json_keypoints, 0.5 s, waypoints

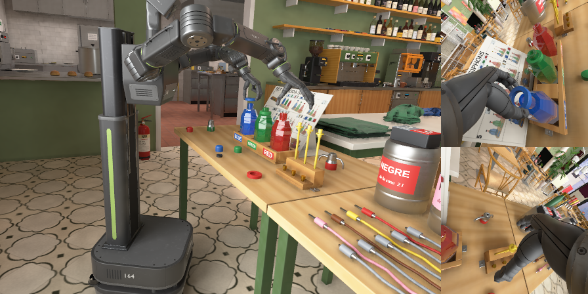R 624 -221 991, 0 0 -100, 97 -25 0, 81, tips 13 -17 100, 18 96 100, 4 97 102, -11 98 98, -23 92 83. L 482 139 968, -1 0 -100, -93 36 0, 45, tips 13 -6 105, 20 -64 105, 5 -64 105, -8 -34 48, -18 -35 43. Base. Camera 452 -1272 1123, -7 96 -28, 99 9 5
{"right": {"points": [624.2, -220.2, 1111.1, 575.1, -208.3, 991.2, 672.6, -233.0, 991.0], "thumb": [12.7, -17.5, 99.5], "index": [17.7, 96.2, 100.0], "middle": [3.8, 97.0, 101.6], "ring": [-10.7, 97.5, 98.4], "little": [-22.9, 92.1, 82.7]}, "left": {"points": [482.3, 139.2, 1088.0, 451.4, 150.6, 968.2, 512.0, 127.3, 967.9], "thumb": [13.3, -6.4, 104.8], "index": [20.0, -63.8, 105.4], "middle": [5.3, -64.1, 105.3], "ring": [-8.3, -34.3, 47.7], "little": [-18.2, -34.5, 43.4]}, "base": [0.0, 0.0, 0.000]}

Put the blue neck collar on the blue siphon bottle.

{"right": {"points": [624.3, -220.1, 1111.1, 575.1, -208.2, 991.3, 672.6, -232.9, 991.0], "thumb": [13.4, -17.6, 99.3], "index": [17.7, 97.0, 99.9], "middle": [3.9, 97.1, 101.5], "ring": [-10.7, 97.7, 98.3], "little": [-23.5, 94.5, 80.6]}, "left": {"points": [481.0, 136.7, 1075.6, 458.9, 146.6, 955.5, 505.5, 128.7, 955.8], "thumb": [14.0, -23.0, 103.7], "index": [19.1, -56.0, 104.2], "middle": [5.1, -56.2, 104.0], "ring": [-8.3, -34.4, 47.4], "little": [-18.0, -34.5, 43.3]}}
